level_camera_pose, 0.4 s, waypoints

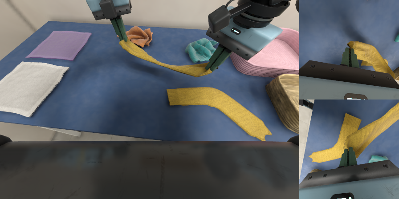R 186 213 230, -3 100 4, -59 -5 81, 2. L -98 213 382, 15 99 0, 99 -15 3, 3. Base. Head 0 61. Camera 376, 0 88 48, 100 0 0
R546553308497600504441495581002 L475553346515599500599485503003 B500500500 E500500

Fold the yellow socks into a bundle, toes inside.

R565553302498600503441496581000 L493553340519598500598481504006
